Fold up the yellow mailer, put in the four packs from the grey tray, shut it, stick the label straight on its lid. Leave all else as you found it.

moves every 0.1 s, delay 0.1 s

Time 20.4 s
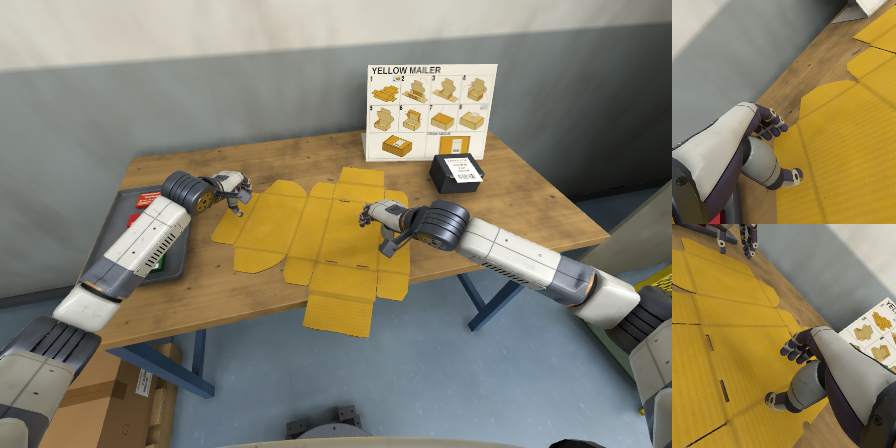C548 R525626364487597520448476582060t515509625i521584626m504584625r488585622l473584611e615590289 L436627389503597525489525404060t515491624i521416626m504416625r488415622l473416611e396602283 E498549

R513502553501509499500 L487507445
R513503552501510499500 L488507449
R513502553501510500500 L492505466
R513503552501510500500 L497502486
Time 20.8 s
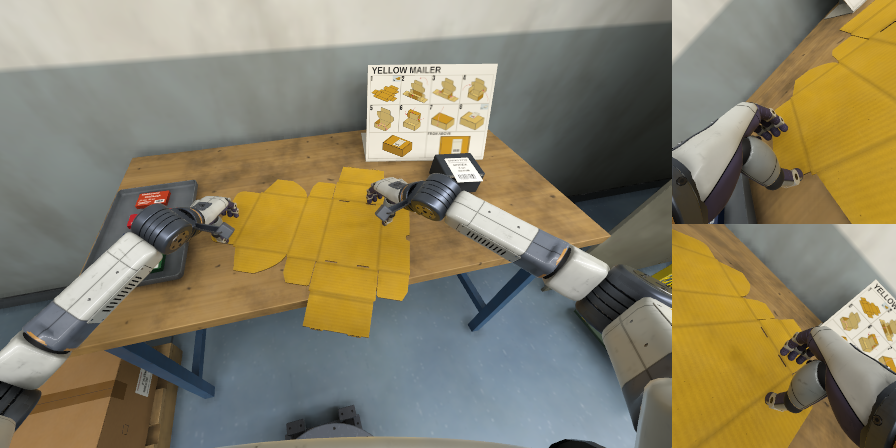C548 R531627385490597521459476588060t515509625i521584626m504584625r488585622l473584611e608589297 L431630368503597525489525404060t515491624i521416626m504416625r488415622l473416611e385602265 E498549

R513504554500509500500
R513505553500508500500 L500501501499499500500
R513504553501507500500
R513503552501506500500e468488525
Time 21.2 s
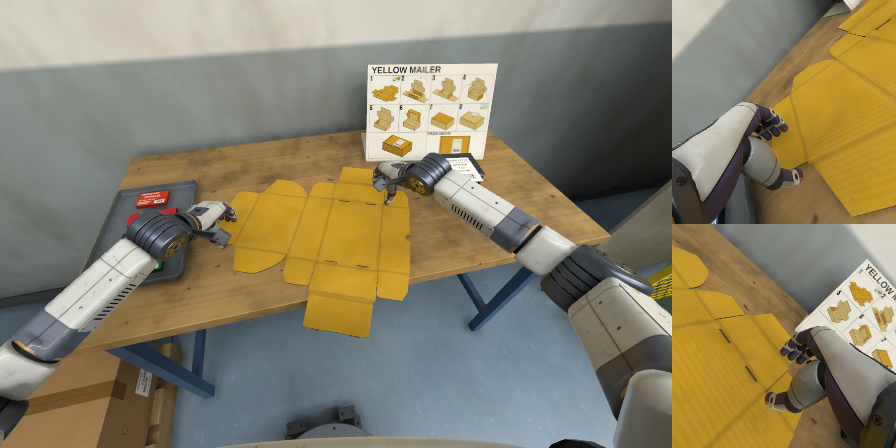C548 R536628406492597522470477592060t515509625i521584626m504584625r488585622l473584611e598588305 L431630367503597524489524404060t515491624i521416626m504416625r488415622l473416611e383601262 E498549

R513503553501506499500e463484527 L500499500
R512503550501506499500e459483526
R507503532
R503501513
